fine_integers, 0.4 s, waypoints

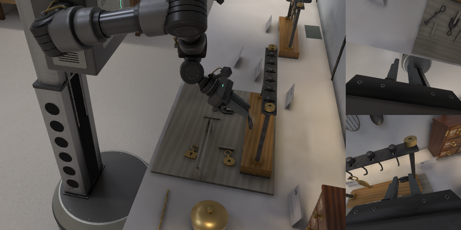R 610 -158 969, 85 -5 -52, -6 -100 0, 27. L 375 330 981, 0 0 -100, -1 -100 0, 24. Base. Camera 578 -1038 1647, -17 75 -64, 97 23 1
60990,-15832,96895,27173,-862,15184,2668,37479,32991,98141,31405,-116,18,2407,0,0,0

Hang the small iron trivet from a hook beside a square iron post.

63328,-15291,97695,27307,362,15777,2452,37532,32893,98128,31428,-43,-48,2407,6,0,-1
